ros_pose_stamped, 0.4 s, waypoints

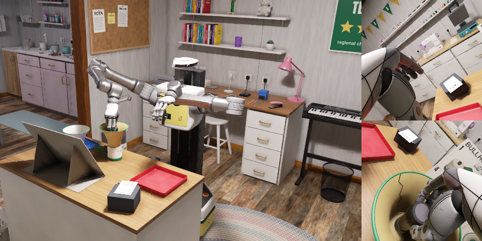R 617 -112 179, 0 0 -100, 92 39 0, 38, tips 14 22 134, 26 76 135, 6 76 135, -11 46 60. L 625 189 297, 49 9 -87, -85 -15 -50, 93, tips 10 3 134, 25 -106 136, 7 -105 135, -11 -107 131. Base. Camera 2044 1039 881, -84 -43 -33, -46 88 3
right_pose: {position: {x: 0.6169, y: -0.1123, z: 0.1790}, orientation: {x: -0.552, y: -0.834, z: 0.001, w: 0.000}}
right_gripper: {position: 0.0381}
right_thumb: {thumb_x: 0.0139, thumb_y: 0.0217, thumb_z: 0.1336}
right_index: {index_x: 0.0258, index_y: 0.0765, index_z: 0.1345}
right_middle: {middle_x: 0.0063, middle_y: 0.0756, middle_z: 0.1346}
right_ring: {ring_x: -0.0112, ring_y: 0.0464, ring_z: 0.0604}
left_pose: {position: {x: 0.6250, y: 0.1890, z: 0.2973}, orientation: {x: -0.740, y: 0.620, z: -0.167, w: 0.198}}
left_gripper: {position: 0.0926}
left_thumb: {thumb_x: 0.0098, thumb_y: 0.0033, thumb_z: 0.1338}
left_index: {index_x: 0.0251, index_y: -0.1057, index_z: 0.1356}
left_middle: {middle_x: 0.0070, middle_y: -0.1053, middle_z: 0.1355}
left_ring: {ring_x: -0.0113, ring_y: -0.1067, ring_z: 0.1312}
base: {forward: 0.0000, left: 0.0000, turn_left: 0.000}

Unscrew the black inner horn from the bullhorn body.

right_pose: {position: {x: 0.6160, y: -0.1118, z: 0.1817}, orientation: {x: -0.687, y: -0.727, z: 0.001, w: 0.002}}
right_gripper: {position: 0.0479}
right_thumb: {thumb_x: 0.0128, thumb_y: 0.0164, thumb_z: 0.1328}
right_index: {index_x: 0.0259, index_y: 0.0831, index_z: 0.1345}
right_middle: {middle_x: 0.0063, middle_y: 0.0823, middle_z: 0.1343}
right_ring: {ring_x: -0.0112, ring_y: 0.0454, ring_z: 0.0634}
left_pose: {position: {x: 0.6245, y: 0.1886, z: 0.2977}, orientation: {x: -0.740, y: 0.620, z: -0.167, w: 0.198}}
left_gripper: {position: 0.0931}
left_thumb: {thumb_x: 0.0096, thumb_y: 0.0033, thumb_z: 0.1338}
left_index: {index_x: 0.0251, index_y: -0.1055, index_z: 0.1356}
left_middle: {middle_x: 0.0070, middle_y: -0.1054, middle_z: 0.1355}
left_ring: {ring_x: -0.0112, ring_y: -0.1073, ring_z: 0.1311}
base: {forward: 0.0002, left: 0.0000, turn_left: 0.000}
